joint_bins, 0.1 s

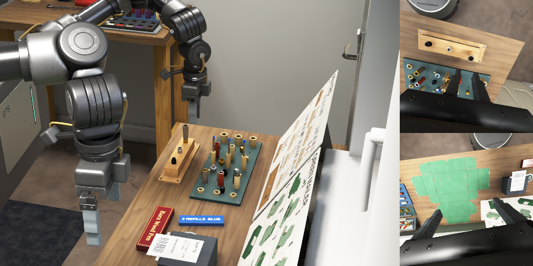R joints -20 146 30 92 -84 51 121, 456 -425 384, 0 0 -100, 0 100 0, 110. L joints 123 51 -125 110 -74 16 138, 482 389 131, 1 0 -100, 12 99 0, 25. Torso joints 673. Base. Camera 726 -1231 1022, -12 86 -50, 99 14 1

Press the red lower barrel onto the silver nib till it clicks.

129 127 128 129 128 128 129 255 121 120 128 114 132 129 123 65 128 128 128 128
